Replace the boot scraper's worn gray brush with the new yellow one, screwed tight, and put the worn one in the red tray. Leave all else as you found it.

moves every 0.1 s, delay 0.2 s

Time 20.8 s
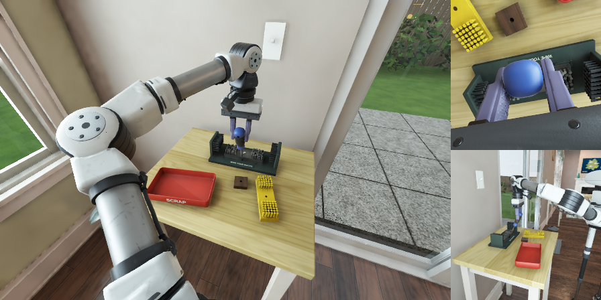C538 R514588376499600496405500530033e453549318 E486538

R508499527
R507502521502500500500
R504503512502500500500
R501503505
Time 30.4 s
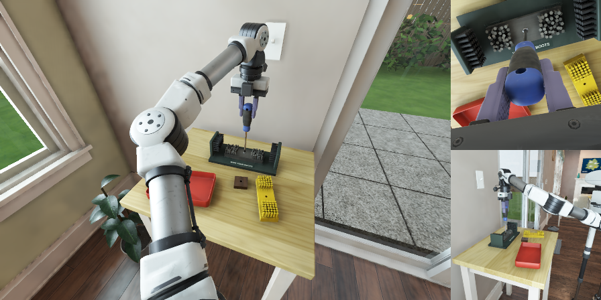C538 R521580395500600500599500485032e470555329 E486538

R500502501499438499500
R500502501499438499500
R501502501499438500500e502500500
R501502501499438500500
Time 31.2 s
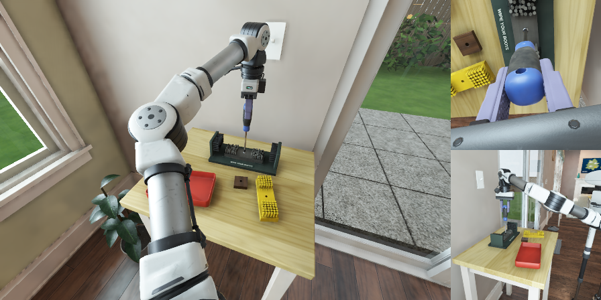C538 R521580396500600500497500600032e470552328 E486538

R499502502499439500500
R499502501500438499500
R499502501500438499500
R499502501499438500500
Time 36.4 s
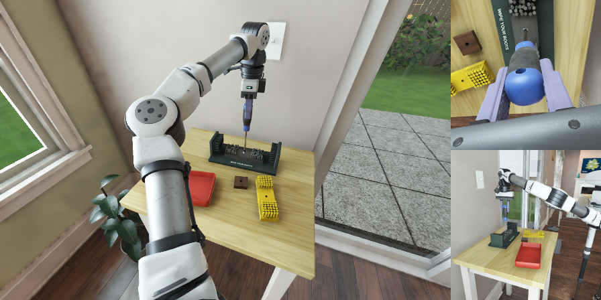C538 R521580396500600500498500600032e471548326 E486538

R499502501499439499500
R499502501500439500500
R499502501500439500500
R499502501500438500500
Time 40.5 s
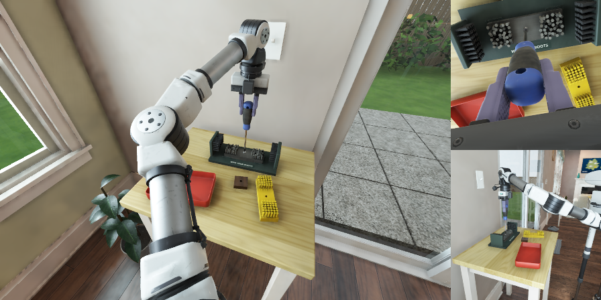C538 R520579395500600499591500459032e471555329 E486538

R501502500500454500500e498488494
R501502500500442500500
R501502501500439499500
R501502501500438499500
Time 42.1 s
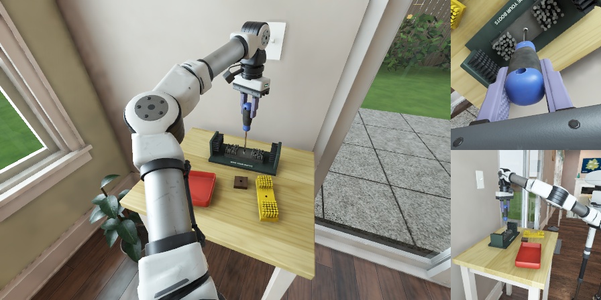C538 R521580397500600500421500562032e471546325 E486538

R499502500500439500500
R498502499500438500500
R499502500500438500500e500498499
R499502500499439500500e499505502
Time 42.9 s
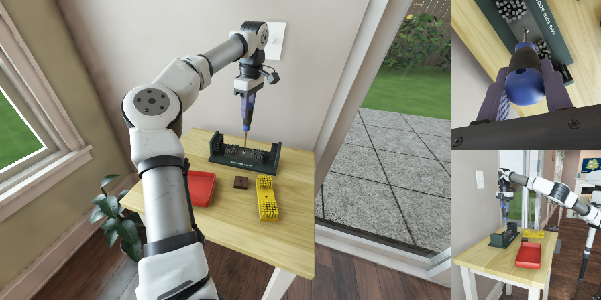C538 R520580396500600500451500413032e472543324 E486538

hold
R500499500
R500496500500504500500
R500495500500524500500
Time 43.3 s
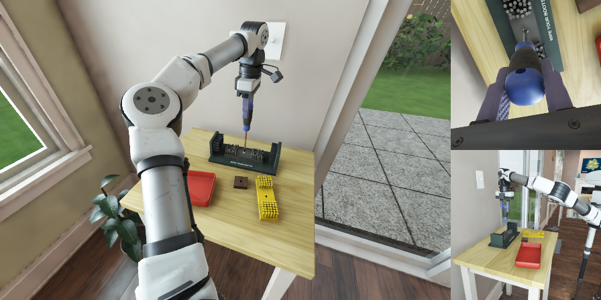C538 R520580396500600500463500407032e472542323 E486538

R501497501500546500500
R501500501500558500500
R501501501500560500500
R501500500500561500500
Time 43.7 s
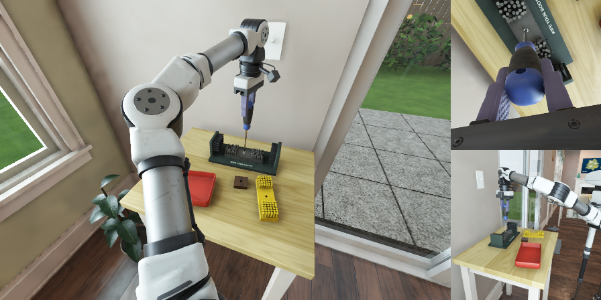C538 R520578396500600500435500424032e472543324 E486538

R501500500500561500500
R501500500501561501500
R501500500501560500500
R501500499500560500500
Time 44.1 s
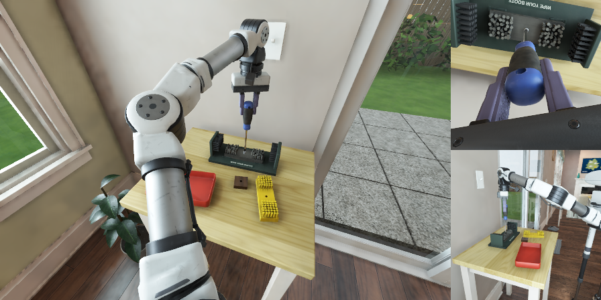C538 R521579397500600500400500501032e472546326 E486538

R500500499500561501500
R501500499500561501500
R501500499500561500500
R500500499500560500500
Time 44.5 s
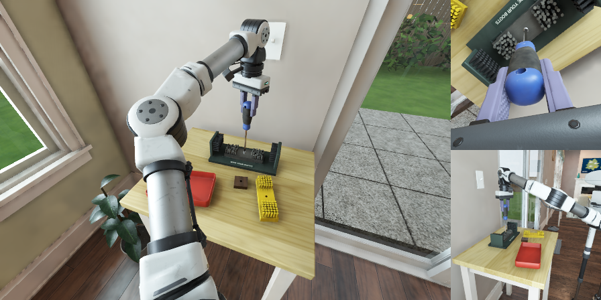C538 R521579396500600500437500578032e471549327 E486538

R500500499500560500500
R500500499500561501500
R500500499500561501500
R499500499500561500500
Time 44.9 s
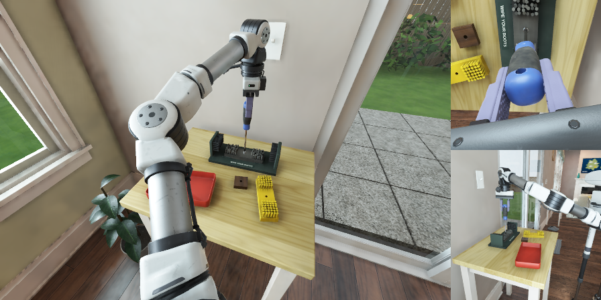C538 R521579396500600500529500596032e471552328 E486538

R499500499500560500500
R499500499500560500500
R499500500500561501500
R499499500501561501500
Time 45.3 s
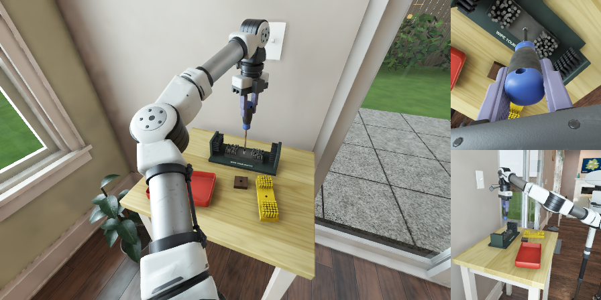C538 R521579395500600500592500539032e471554329 E486538

R499500500500557500500
R499503500500536500500
R500506500500510500500
R500505500500478500500e497492496
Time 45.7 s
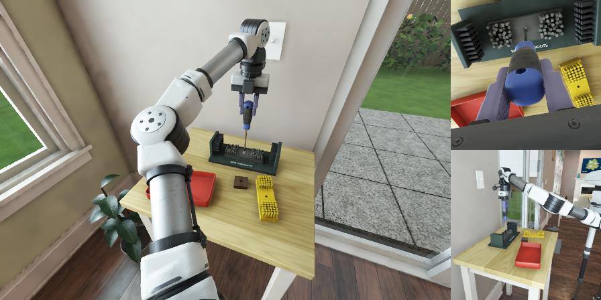C538 R520579395500600500594500465032e471555329 E486538

R501502500500454500500
R501502500500442500500
R501502500500440500500
R501502501500439499500
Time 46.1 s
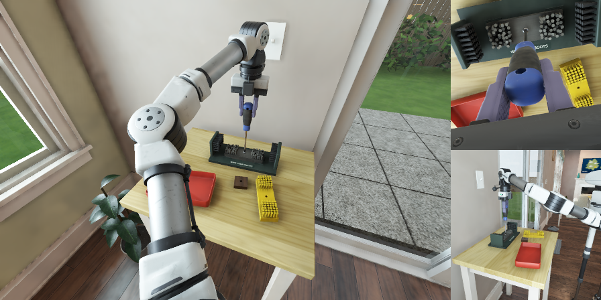C538 R521580396500600500599500485032e470553328 E486538

R501502501500438499500
R501502502499438499500
R501502502499439500500
R500502501500439500500
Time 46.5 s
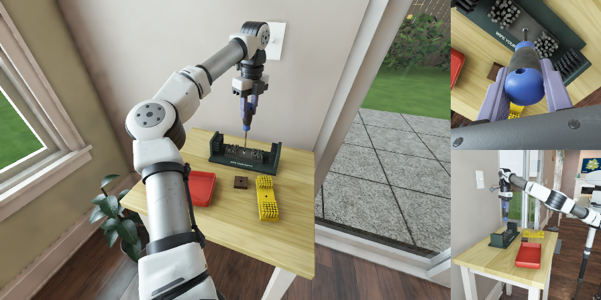C538 R521580396500600500567500574032e470550327 E486538

R500502501500439500500
R499502501500439499500e499499499
R499502502500439499500
R499502502499439500500
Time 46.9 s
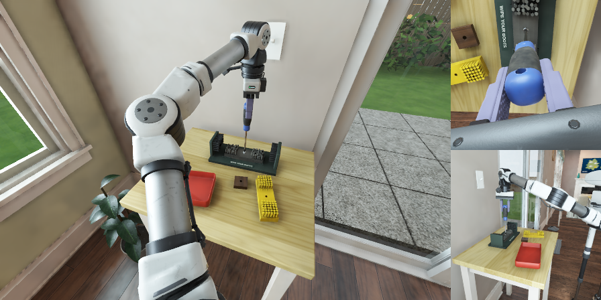C538 R521580396500600500497500600032e471548326 E486538

R499502501499439500500
R499502501500439500500
R499502500500439500500
R499502500500438500500
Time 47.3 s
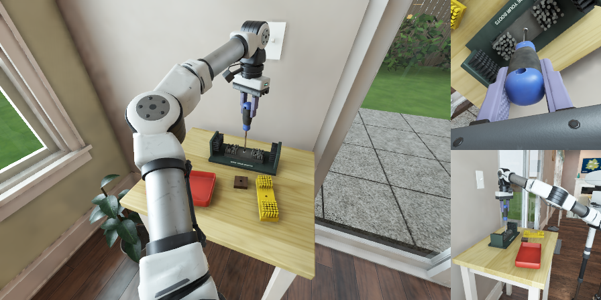C538 R521579397500600500422500562032e472546325 E486538

R499502500500438500500
R498502500499439499500
R498502500499439499500e499499499
R499502500499439500500e498504501
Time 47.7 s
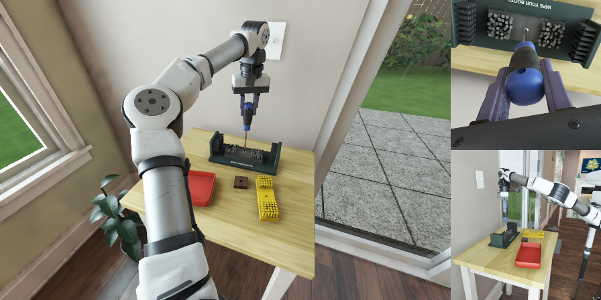C538 R521579397500600501405500469032e472542323 E486538

R500502499500439500500
R500502499500439500500e498502501
R500502499500439499500
R500502499499439499500
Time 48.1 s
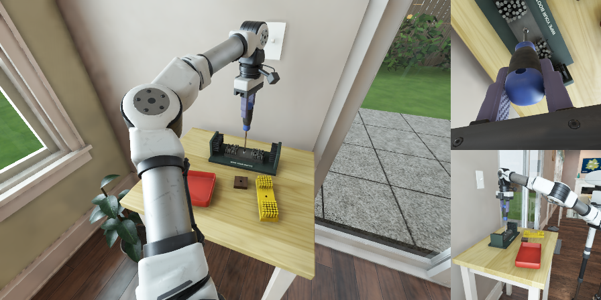C538 R520580396500600500453500412032e472542323 E486538

R500502499500443499500e499496497
R501502499500463500500
R500502500499485500500
hold
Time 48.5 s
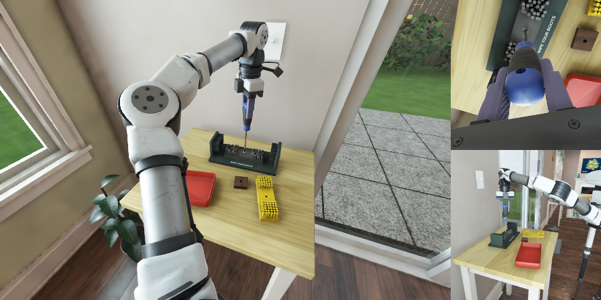C538 R520580396500600500542500409032e471541323 E486538

hold
R500503500500524500500
R500503501500549500500
R500503502500560501500
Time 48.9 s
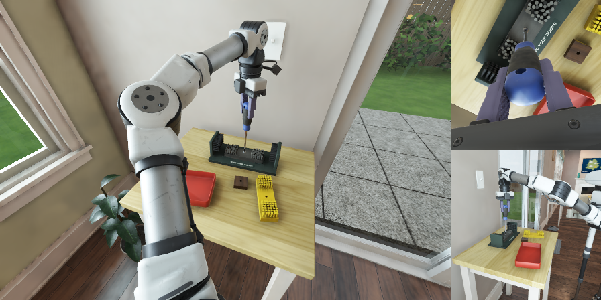C538 R520580396500600500548500412032e471541323 E486538

R500502502500557501500
R500499501500537500500
R500496500500519500500
R500495500500528500500
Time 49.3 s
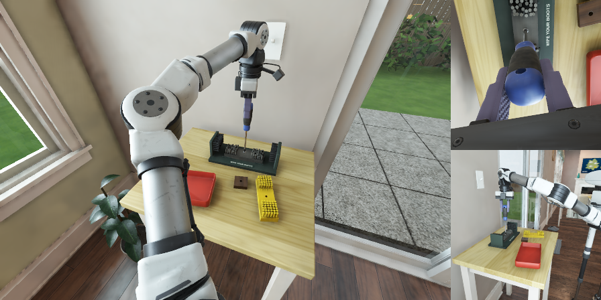C538 R520580396500600500476500403032e471544324 E486538

R501497501500547500500
R501500501500558500500
R501500501500560501500
R501500500501561501500
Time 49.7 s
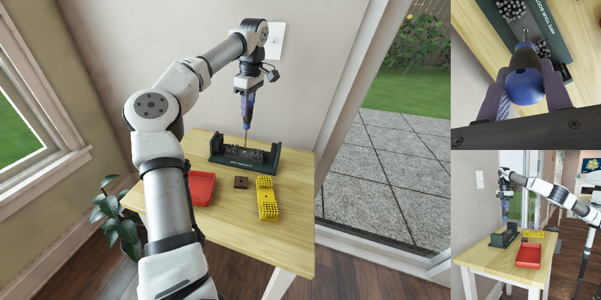C538 R520578396500600500435500424032e471545325 E486538

R501500500501561500500
R501500500500561500500
R501500500500560500500
R502500500500560501500
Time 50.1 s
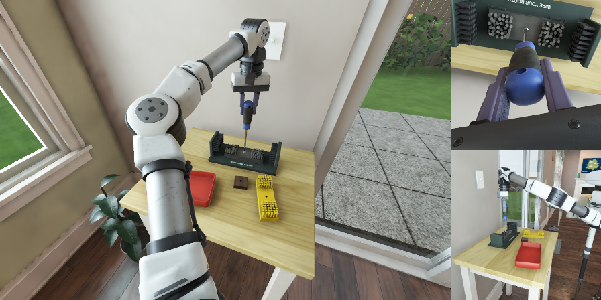C538 R521578397500600501400500501032e471548326 E486538

R501500499500561501500
R501500498500561500500
R500500499500561500500
R500500499500561500500
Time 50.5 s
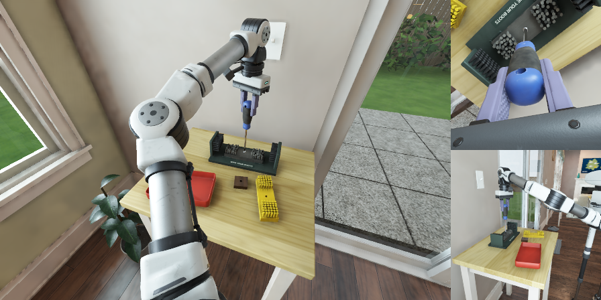C538 R521578396500600500446500584032e472551328 E486538

R500500499500560501500
R500500499500560501500
R500500499500561500500
R500500499500561500500
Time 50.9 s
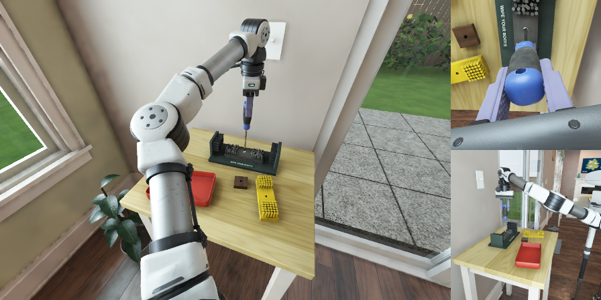C538 R521578396500600500519500598032e471552328 E486538

R499500499500561500500e498498498
R498500499500561501500
R498499499501560501500
R499500500500560500500
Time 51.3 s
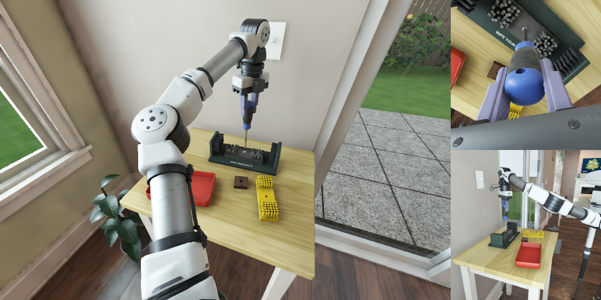C538 R521578395500600499592500538032e471553328 E486538

R499501501500557500500
R499504501500537500500
R500506500500510500500
R500505500500478500500
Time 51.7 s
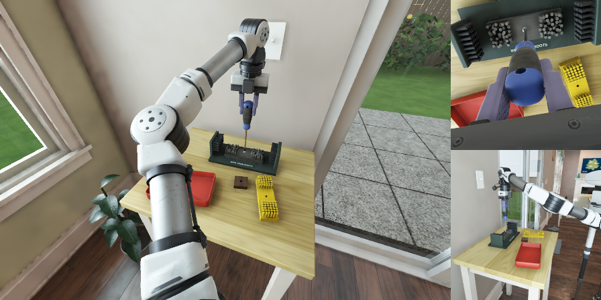C538 R520579396500600500591500458032e471555329 E486538

R501503499500454500500
R501502500500442500500
R501502500500439500500
R501502501499438499500
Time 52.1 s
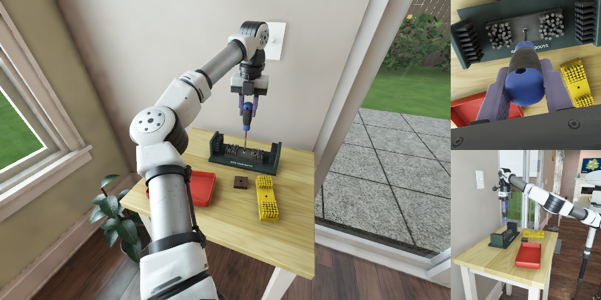C538 R520580395500600500599500485032e470555329 E486538

R501502501499438499500
R501502501500438500500
R501502501500438500500
R500502502500438500500
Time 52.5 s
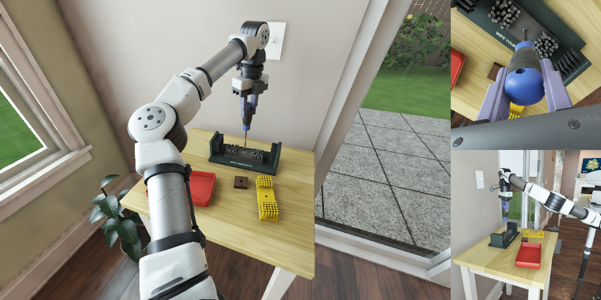C538 R521580396500600500575500566032e470552328 E486538

R500502502499438499500
R500502502500439499500
R499502501500439500500
R499502501500438500500
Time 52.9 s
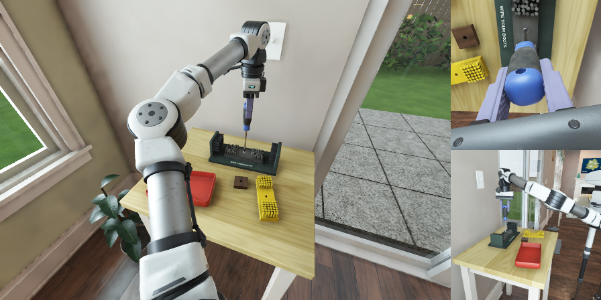C538 R521579396500600500486500599032e471549327 E486538

R499502501500438500500e500498499
R499502501500438499500
R498502501499438499500
R498502501499438499500
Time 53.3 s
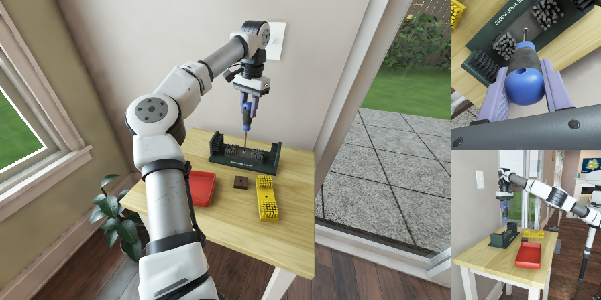C538 R521579396500600501415499553032e471548326 E486538

R499502501499439500500
R499502500500439500500
R499502499500438500500
R499502499500438500500
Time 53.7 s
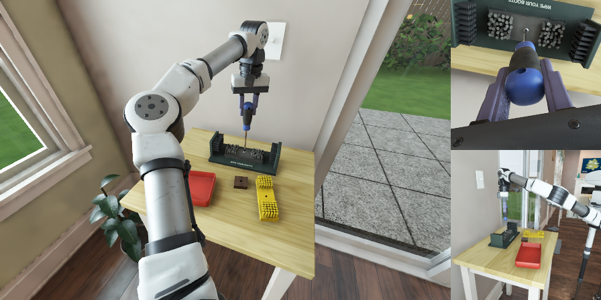C538 R520579397500600500405500470032e472545325 E486538

R499502500499438500500
R499502499499438500500e500497498
R500502499500438500500e497504501
R500502499500439500500
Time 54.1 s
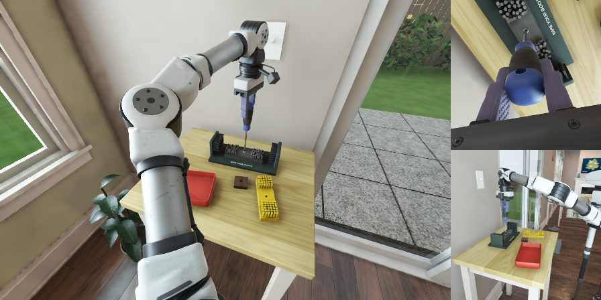C538 R520579396500600500453500412032e472542323 E486538

R500502499499443499500
R500502500500462500500
hold
hold
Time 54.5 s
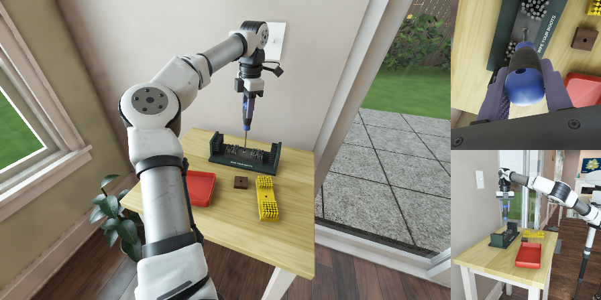C538 R520579396500600500535500406032e471542323 E486538

R500502500500499500500
hold
hold
R500502501500524500500
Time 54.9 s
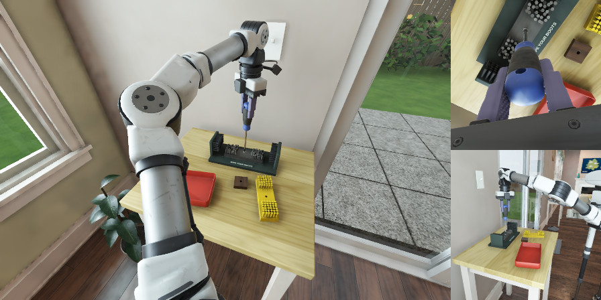C538 R520579396500600500548500412032e471541323 E486538

R500502501500548500500
R500502502500560500500
R500502501500557500500
R500499501500537500500
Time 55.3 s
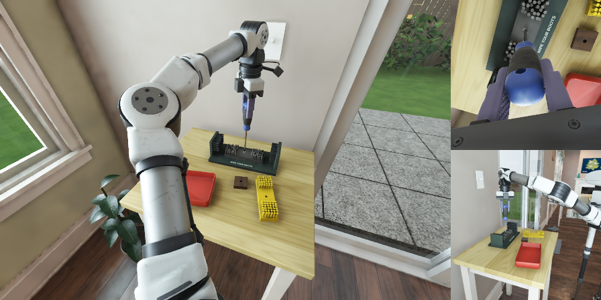C538 R520579396500600500506500400032e471543324 E486538

R500496500500518500500
R500495501500527500500
R501497501500547501500
R501500501500558501500
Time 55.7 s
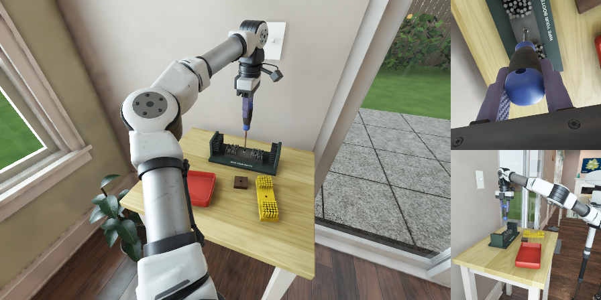C538 R520579396500600500462500408032e471545324 E486538

R501500501500560500500
R501500500500560500500
R501500500500561500500
R502500500501561500500
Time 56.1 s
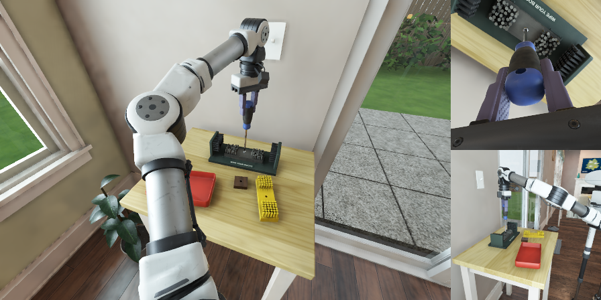C538 R520578397500600500405500469032e472548326 E486538

R501500500501561500500
R501500499500560501500
R501500499500560501500
R501500499500561500500
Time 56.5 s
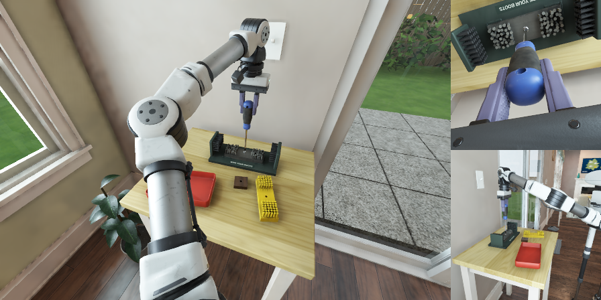C538 R521578397500600500415500553032e472550327 E486538

R500500499500561500500
R500500499500561500500
R501500498500561501500
R500500499500560501500
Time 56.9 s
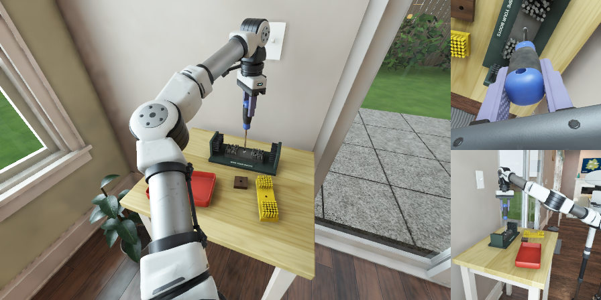C538 R521578396500600500486500599032e471552328 E486538

R499500499500560500500
R499500499500561500500
R499500499500561501500e499498498
R499500499500561501500
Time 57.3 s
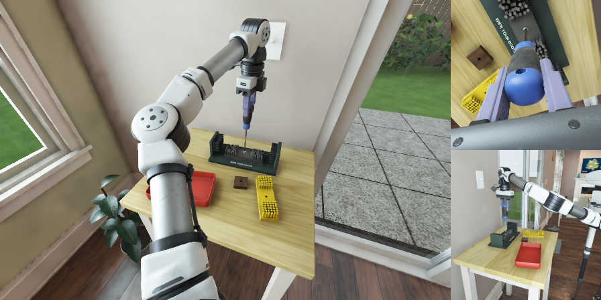C538 R521578396500600500567500574032e471554329 E486538

R499499500500560500500
R499500500500560500500
R499501500501557500500
R499504500501537500500
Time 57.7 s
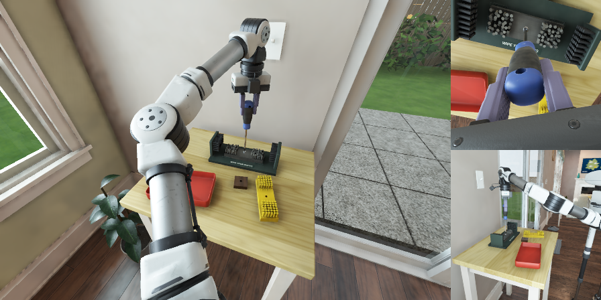C538 R521578395500600500600500507032e471553329 E486538

R499506501500510500500
R500505500499478500500
R501503500500454500500
R501502500500442500500
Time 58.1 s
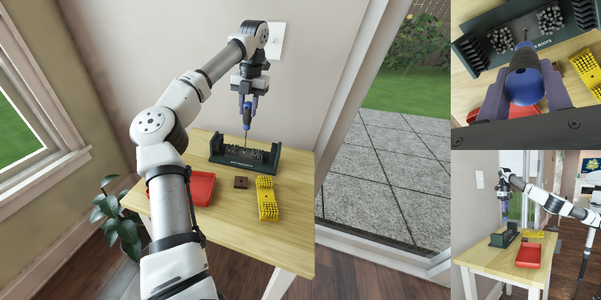C538 R520579396500600500591500459032e470555329 E486538

R501502500500439500500
R501502501499438500500
R501502501499438499500
R501502501500438499500
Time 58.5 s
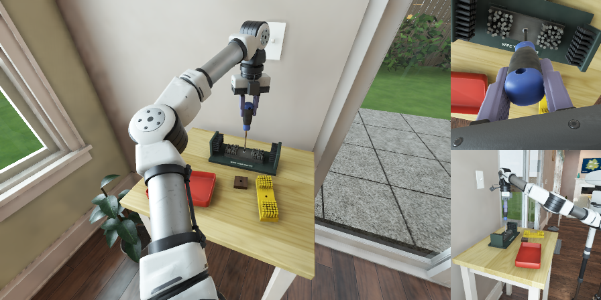C538 R521579395500600500596500528032e470554328 E486538

R501502501500439500500
R500502502499439500500
R500502502499438499500
R499502501500438499500
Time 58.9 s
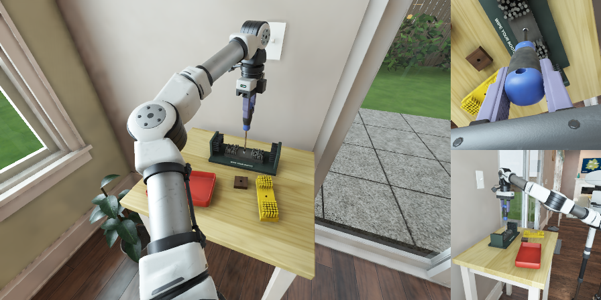C538 R521579396500600500540500592032e471551328 E486538

R500502501500438500500
R499502502499438500500
R499502501499439500500e501498499
R499502501500439500500
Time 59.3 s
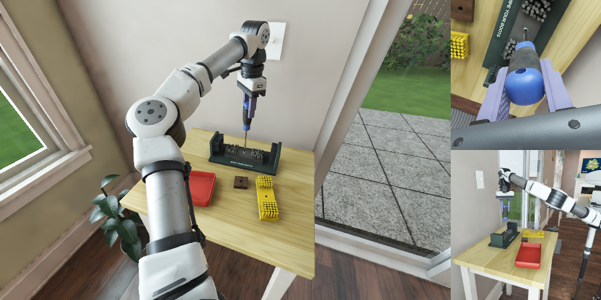C538 R521579396500600500446500584032e471548326 E486538

R499502500500438500500
R498502501500438499500
R498502500500438499500
R499502500499438500500
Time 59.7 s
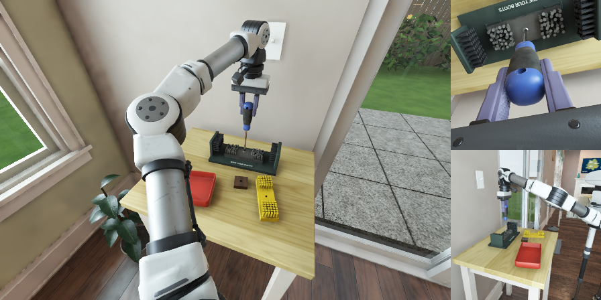C538 R521579397500600501401500512032e471546325 E486538

R499502500499439500500
R499502500499439500500
R499502499500438500500
R500502499500438500500e499496498
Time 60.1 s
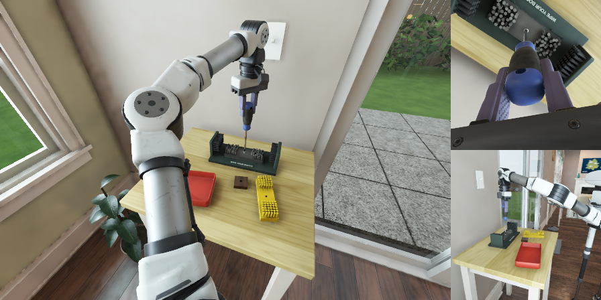C538 R520579397500600500420500440032e472544324 E486538

R500502499500439500500e498503501
R500502499499439499500
R500502499500442499500e498500499
R500502500500462500500
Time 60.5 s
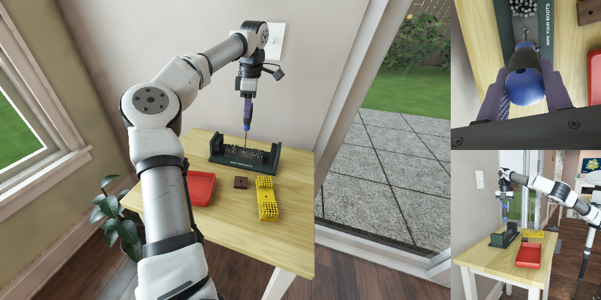C538 R520579396500600500505500400032e471542323 E486538

hold
hold
R500502500500499500500
hold
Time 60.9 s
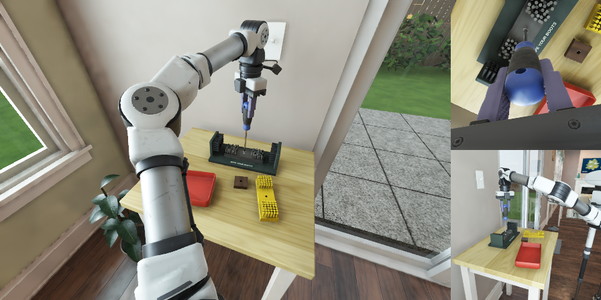C538 R520579396500600500547500412032e471542323 E486538

hold
R500502501500524500500
R500502501500548500500
R500502502500560501500
